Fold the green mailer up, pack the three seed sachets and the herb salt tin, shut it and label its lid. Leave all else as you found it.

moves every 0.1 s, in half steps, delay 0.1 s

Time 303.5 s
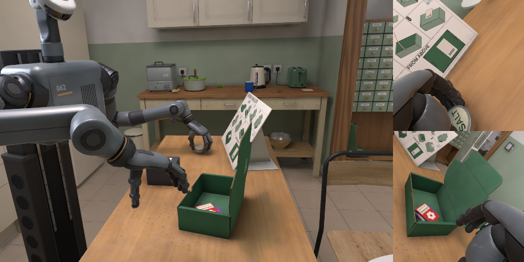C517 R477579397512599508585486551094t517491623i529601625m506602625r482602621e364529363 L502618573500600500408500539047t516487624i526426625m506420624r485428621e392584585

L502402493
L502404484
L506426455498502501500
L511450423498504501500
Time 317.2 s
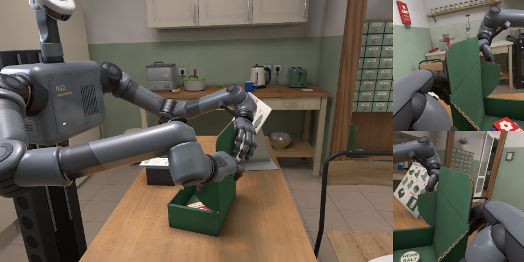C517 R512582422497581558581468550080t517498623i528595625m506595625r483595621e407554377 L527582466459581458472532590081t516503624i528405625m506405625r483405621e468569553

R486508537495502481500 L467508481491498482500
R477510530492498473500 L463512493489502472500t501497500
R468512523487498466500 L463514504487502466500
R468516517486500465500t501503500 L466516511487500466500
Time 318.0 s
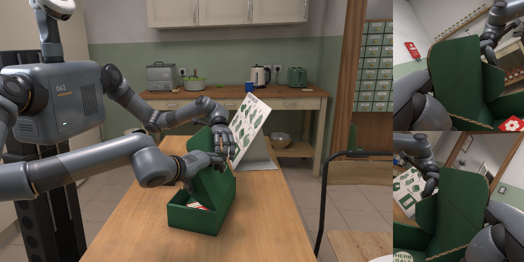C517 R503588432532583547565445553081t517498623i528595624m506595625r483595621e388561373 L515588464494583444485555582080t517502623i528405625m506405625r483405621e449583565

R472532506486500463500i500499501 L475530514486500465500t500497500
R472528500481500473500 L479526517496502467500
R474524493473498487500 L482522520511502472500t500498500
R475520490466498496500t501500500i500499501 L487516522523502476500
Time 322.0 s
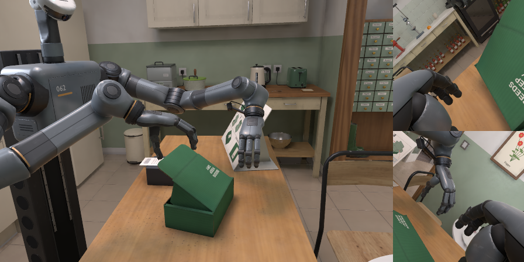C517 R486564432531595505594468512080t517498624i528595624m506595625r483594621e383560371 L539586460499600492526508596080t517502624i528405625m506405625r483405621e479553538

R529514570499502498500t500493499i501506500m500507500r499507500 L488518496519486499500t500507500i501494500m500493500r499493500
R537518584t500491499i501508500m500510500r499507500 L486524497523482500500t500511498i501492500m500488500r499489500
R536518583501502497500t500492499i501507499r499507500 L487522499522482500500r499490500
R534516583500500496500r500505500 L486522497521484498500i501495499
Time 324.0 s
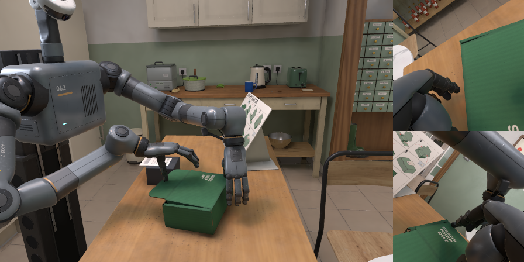C517 R486595462547588505588453510096t517489623i529601625m506605625r482605621e386581388 L524606449498596529492471595096t517513622i529394624m506393625r482393621e475560531

hold
hold
hold
hold
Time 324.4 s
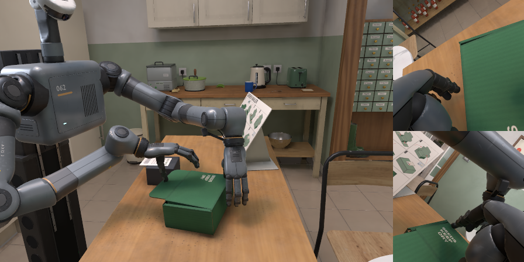C517 R486595462547588506588453510096t517489622i529601625m506605625r482605621e386581388 L524606449497596529493471595096t517513622i529394624m506393625r482393621e475560531

R501500497 L500498500
Rt500499499
hold
hold
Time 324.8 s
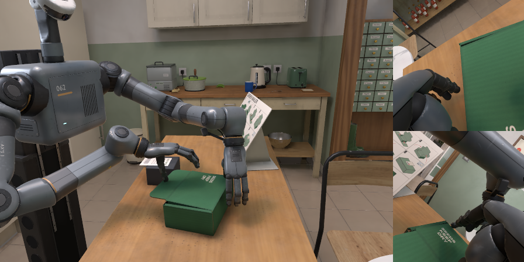C517 R486595462547588506588453510096t517489622i529601625m506605625r482605621e385581388 L524606449497596529493471595096t517513622i529394624m506393625r482393621e475560531

Rt500500499
Rt500501500
Rt500502501
Rt500504501
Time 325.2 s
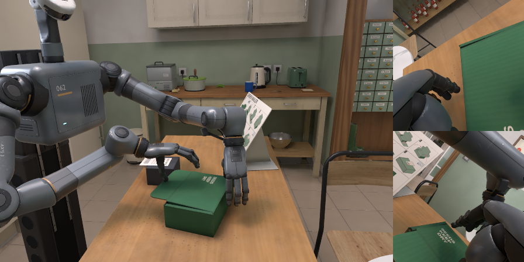C517 R486595462547588506588453510096t517489621i529601625m506605625r482605621e385581388 L524606449497596529493471595096t517513622i529394624m506393625r482393621e475560531

Rt500504501
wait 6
Rt501500500
hold
hold
hold
hold
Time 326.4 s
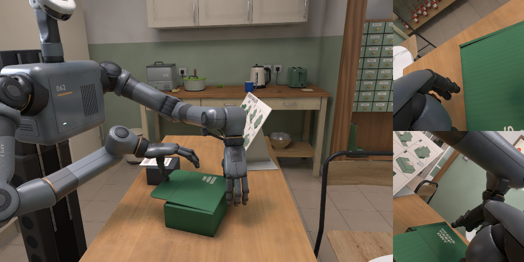C517 R486595462547588506588453510093t517494622i529602625m506605625r482605621e385581388 L524606449497596529493471595096t517513622i529394624m506393625r482393621e475560531

hold
hold
hold
hold
hold
hold
Rt499500500
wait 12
Rt501500500
hold
hold
hold
hold
R498516501502500493500 L497502503493502498500
R496534500502500484500 L494506507487504499500
R494546500501500480500t499500500 L492508512485504499500
R494546500502500482500 L493506509485504499500
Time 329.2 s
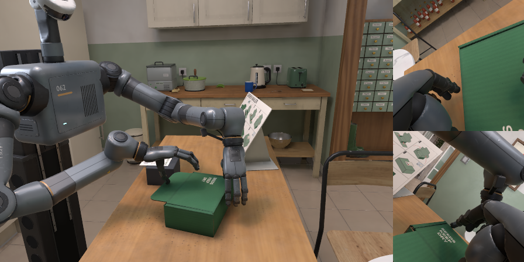C517 R486598462551585507585448510093t518494622i529602625m506605625r482605621e382582389 L523607449498597524494476597096t517513622i529394624m506393625r482393621e474562534

R494542500502500484500 L496506506489502500500
R492536501501500487500
R490530502501500487500t501498500
R490528502501500487500 L500504500503502501500t501500500
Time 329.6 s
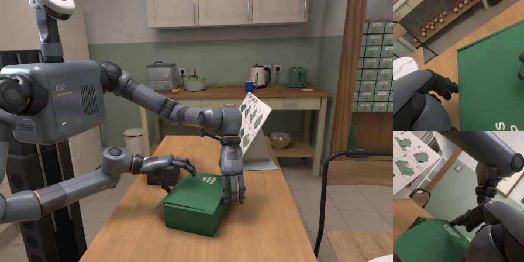C517 R484605462561579507579439509091t517496623i529602625m506605625r482605621e373586392 L522607450499599517495483598096t516513621i529394624m506393625r482393621e473565538

R494520500502500489500 L504502499507508502500
R499512498503500490500 L507498495509512501500t501500500
R505504496502500493500 L507496495506508500500
Rt499496500
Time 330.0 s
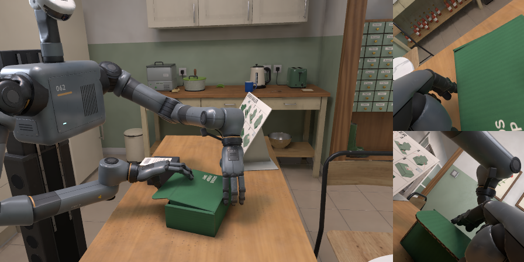C517 R483609462567574508574433508093t518494623i529603625m506605625r482605621e368588395 L523607450500598521500479598096t517513621i529394624m506393625r482393621e474563535

Rt499495500 L498500501500502500500
R499500503 L498500501
L500500500500500500500
R500500500 L502500499500500500500
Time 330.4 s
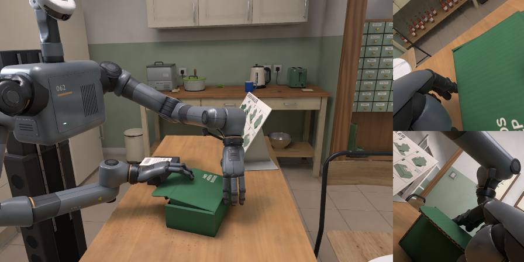C517 R483609462568573508573432508096t517489623i529603625m506605625r482605621e368588395 L523607450500597522502478597096t517513621i529394624m506393625r482393621e475562535

R504494499 L506500498500512500500
R506488498i500502499 L509500496498526501500
R511484496 L513502495496530500500
R517484494 L516504496492530501500
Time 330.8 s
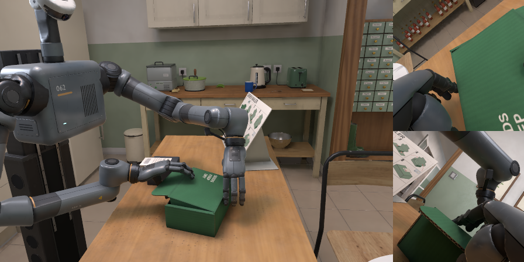C517 R484608462568573508573432508096t517489623i529603625m506605625r482605621e368588395 L524607450502598522511478597096t517513621i529394624m506393625r482393621e475560533

R517486494i500503499 L511510500484522502500
R515488494 L504514505472510504500
R511488496e515494490 L502518510466504507500
R511486496e515494490 L502520510469502508500
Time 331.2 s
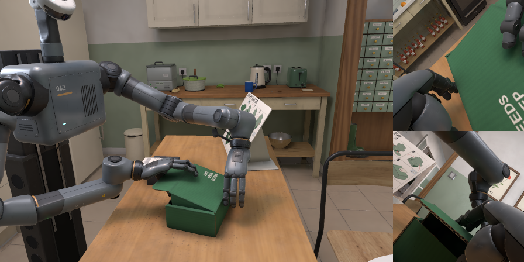C517 R487605461568573508573432508096t517489622i529602625m506605625r482605621e371588394 L526609449503600509527491596096t517513621i529394623m506393625r482393621e475561533

R511488496 L503514507479500506500
R512488493
R512488493
R512488493
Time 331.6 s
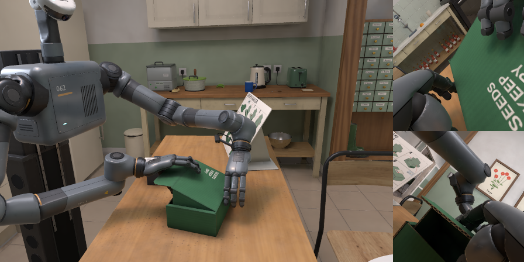C517 R489602460568573508573432508096t517489622i529602625m506605625r482605621e373587393 L527612449499600492527508596096t517513621i529394623m506393625r482393621e473565536

R513488495
R515486494t499500500 Lt500499500
R517486494
R516486492
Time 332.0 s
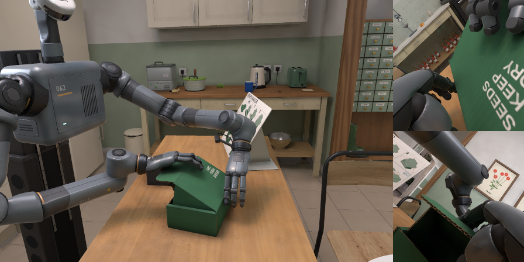C517 R491599459568573508572432508096t517489622i529602625m506605625r482605621e376586392 L527612449499600492527508596096t517513621i529394623m506393625r482393621e473565536

R521486492498500511500
R526488494497500525500 Lt501499500
R517494500497498520500 L498502501t500500501
R504498500499498509500
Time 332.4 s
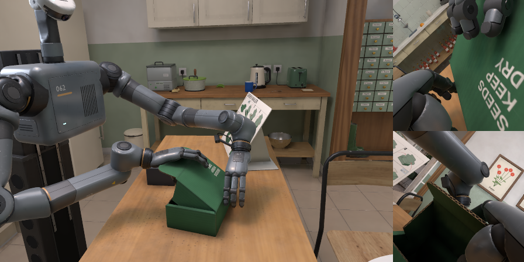C517 R495596458562578507578438509096t516489622i529603625m506605625r482605621e383583389 L527612449499600492527508596096t517512621i529394623m506393625r482393621e473565536

hold
R502502499 Lt501500500
hold
R500502500 Lt502500500
R486494508500500496500t501500500e489500500
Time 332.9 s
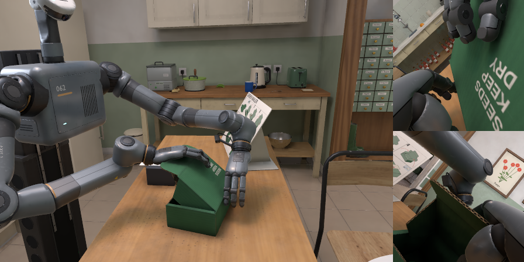C517 R495595458559581507580441510096t516489622i529603625m506605625r482605621e385582389 L527612450499600492527508596096t516512622i529394623m506393625r482393621e473565536

R471486513501500491500e477506502 Lt502500500
R460480518503500490500e471510503
R458474518502500493500e475508503 Lt499500500
R458460518501500502500e495498498
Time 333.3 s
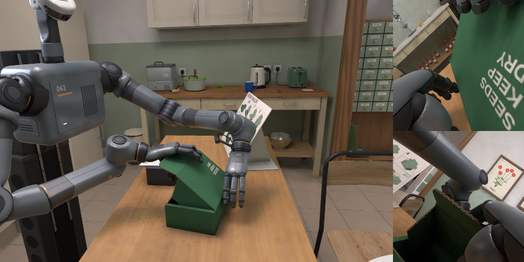C517 R489592461563577508577437509096t517489622i529603625m506605625r482605621e381583389 L527612450499600492527507596096t518512622i529394623m506393625r482393621e473565536

R462446517499500513500e518488491
R476436505499500524500e546476485
R490430491497500531500e564466484
R502430482496500534500e576458486
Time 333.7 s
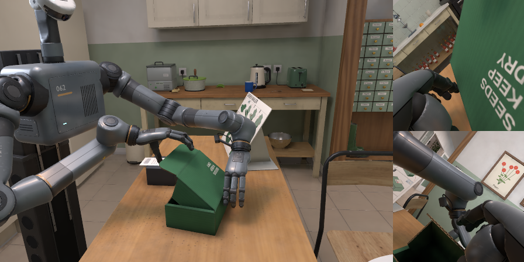C517 R482580463554584507584446509096t517489622i529603625m506605625r482605621e384581387 L527612450499600493527507596096t517513622i529394623m506393625r482393621e473565536

R505436481495500532500
R504460488497498520500
hold
hold
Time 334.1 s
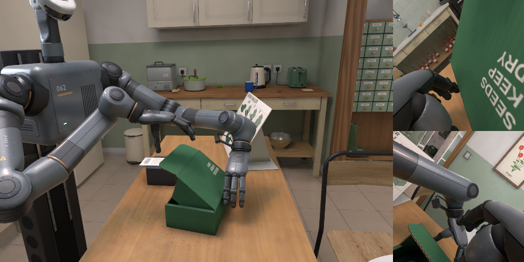C517 R483570460537593505592462511096t517489622i529603625m506605625r482605621e397573385 L527612450499600493527507596096t517513622i529394623m506393625r482393621e473565536

hold
hold
hold
hold
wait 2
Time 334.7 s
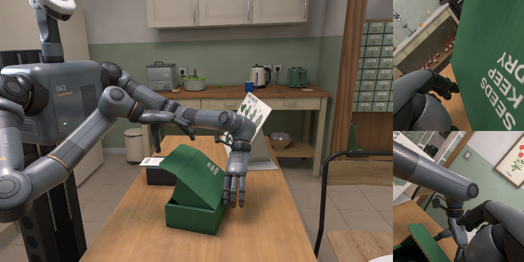C517 R482570460537593505592462511096t517489622i529603625m506605625r482605621e397573385 L527612450499600493527507596096t517513622i529394623m506393625r482393621e473565536

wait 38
R526498501499498503500 L499500503
R552498501500496504500 L500500504
R565498503500496504500 L502500506500498500500
R559502503500496504500 L501500504
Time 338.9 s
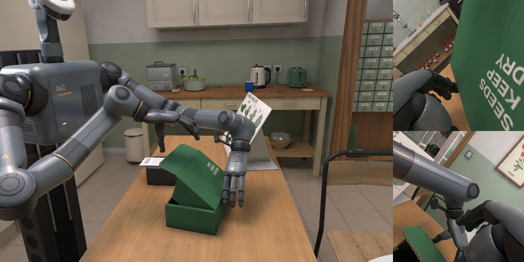C517 R488569460536593505592464512096t517489622i529603625m506605625r482605621e401572386 L526612450499600493527507596096t517513622i529394623m506393625r482393621e473565537

R526518505500496500500 L500500504500498500500
R488536509500498496500 L497498503
R471546507500500494500 L497498503499498498500
R471548507502500493500 L498498505
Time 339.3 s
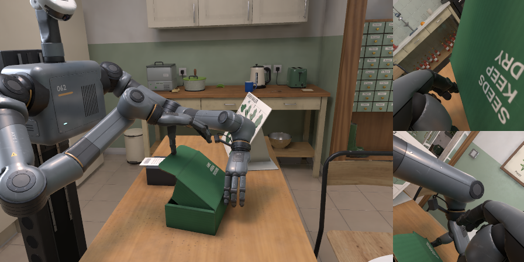C517 R494573461535594506592465515096t517489622i529603625m506605625r482605621e403572388 L527612451499600493526507596096t517513622i529394623m506393625r482393621e472566538

R475548507502500493500t499500500e459522499 L500500506500498500500
R478550509502500493500e460520501 L501500504503498501500
R479550508502500493500e458520503 L500494500510498498500
R482550505501500491500 L499488496520498497500
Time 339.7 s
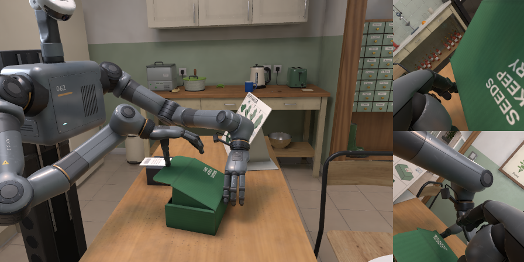C517 R489584462540592506590460514096t516489622i529603625m506605625r482605621e394577387 L527612452500600493524507597096t517513622i529394623m506393625r482393621e472566539

R484550502501500491500 L498484494526498494500
R484546502501500491500 L497484493526498496500
R490530502502500493500 L499484492526498496500
Rt501499500 L500486494524498495500
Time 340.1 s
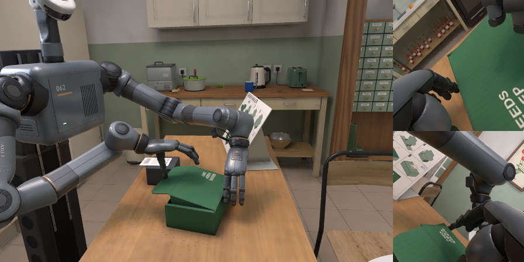C517 R485594463545589507588454514096t516489623i529603625m506605625r482605621e385582389 L526609452503599510523490597096t517513622i529394623m506393625r482393621e475562535

L499492498514500497500
hold
R501500502
hold
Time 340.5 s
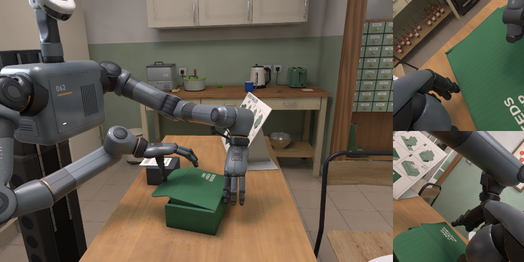C517 R485595463547588507587453514096t517489622i529603625m506605625r482605621e383582389 L526607451505598521522478595096t517513622i529394623m506393625r482393621e476559532

hold
hold
hold
hold
R502516499500500504500 L494500500500488500500
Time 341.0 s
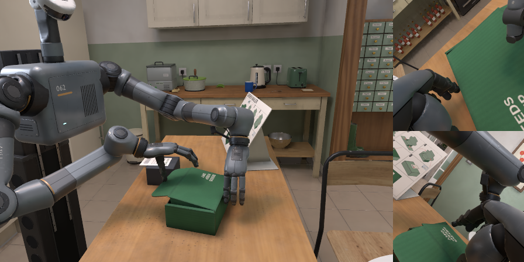C517 R485595463547588507587453514096t517489622i529603625m506605625r482605621e383582389 L526607451505598521522479595096t517513622i529394623m506393625r482393621e476559532

R504532500499500509500 L488500502502474499500
R506538500498500511500 L487500505502470499500
R506538500498500511500e513496499 L487500505500472500500
R506538500498498511500 L488502507494472500500
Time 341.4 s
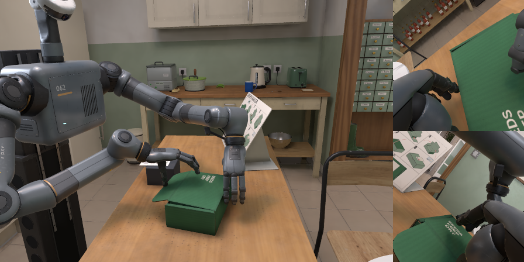C517 R486602463541591507590459514096t517488622i529603625m506605625r482605621e384583390 L524607452501598522505478597096t517513622i529394623m506393625r482393621e475561535

R506536498 L490504506489476500500e488520537
R496532500502500489500 L493504505492486501500e493512526
R485528499504502473500 L496502501498496501500t501500500
R482522498505500468500 L501502497507506502500
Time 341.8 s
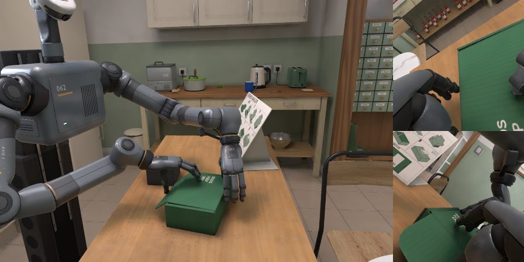C517 R486609463542590507589457514096t517489622i529603625m506605625r482605621e384583390 L522607453498599517491483598096t515513622i529394623m506393625r482393621e473565541

R487516499504500473500t499500500 L505500496511514500500t503500500
R496510500502500484500 L505498496507510502500
L502498499503504501500t501500500
Rt499502500
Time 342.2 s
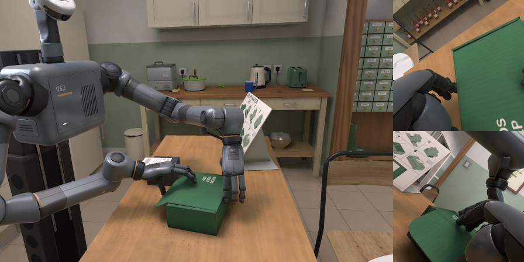C517 R484611463555583509582444513096t517487622i529603625m506605625r482605621e372588394 L523607452499597522497478597096t518513622i529394623m506393625r482393621e474563538

R500500500t499502501 L500500500t499500500
hold
hold
hold
Rt499502501
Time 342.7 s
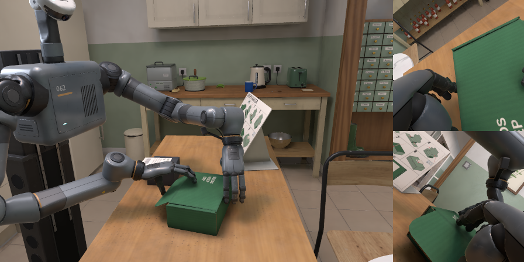C517 R484611463555583509582444513096t517488622i529603625m506605625r482605621e372588394 L523607452499597522497478597096t517513622i529394623m506393625r482393621e474562538

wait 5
Rt499503501
hold
hold
hold
hold
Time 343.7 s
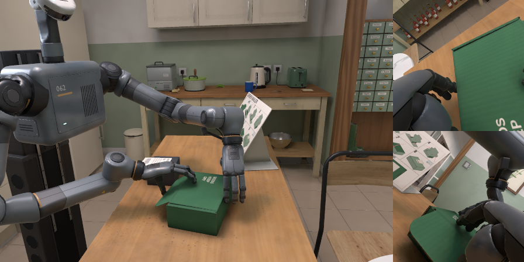C517 R484611463555583509582444513096t517489623i529603625m506605625r482605621e372588394 L523607452499597522497478597096t517513622i529394623m506393625r482393621e474562538

Rt500503501
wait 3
Li500501500
Rt499502500
hold
hold
Rt499500500
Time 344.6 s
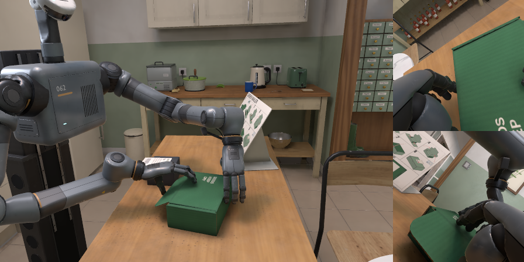C517 R484611463555583509582444513096t517491623i529603625m506605625r482605621e372588394 L523607453499597522497478597096t517513622i529394623m506393625r482393621e474562538

hold
Rt499500500
hold
hold
hold
